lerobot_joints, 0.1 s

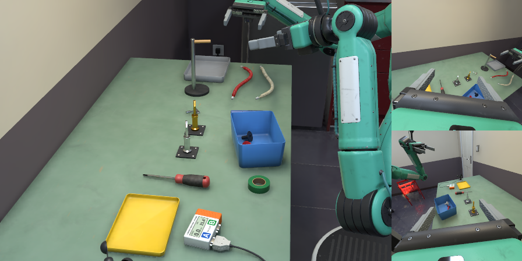R joints 50 32 -24 89 -66 81 -54, 634 -137 312, -4 96 -26, 100 5 4, 110. L joints 22 59 35 143 -100 88 20, 431 367 448, 89 -30 -35, -35 -94 -7, 107. Torso joints 620. Camera 209 1399 822, 32 -80 -51, -93 -36 -2
{"right_j1.pos": 50.1, "right_j2.pos": 31.8, "right_j3.pos": -24.1, "right_j4.pos": 89.3, "right_j5.pos": -66.4, "right_j6.pos": 81.1, "right_j7.pos": -53.9, "right_grip.pos": 100, "left_j1.pos": 21.7, "left_j2.pos": 58.9, "left_j3.pos": 35.2, "left_j4.pos": 142.7, "left_j5.pos": -100.0, "left_j6.pos": 88.1, "left_j7.pos": 19.7, "left_grip.pos": 97, "t1.pos": 620.3}

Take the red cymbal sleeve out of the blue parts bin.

{"right_j1.pos": 50.1, "right_j2.pos": 31.9, "right_j3.pos": -24.1, "right_j4.pos": 89.3, "right_j5.pos": -66.3, "right_j6.pos": 81.1, "right_j7.pos": -53.9, "right_grip.pos": 100, "left_j1.pos": 22.5, "left_j2.pos": 61.3, "left_j3.pos": 32.0, "left_j4.pos": 142.3, "left_j5.pos": -99.1, "left_j6.pos": 87.8, "left_j7.pos": 19.2, "left_grip.pos": 90, "t1.pos": 620.4}
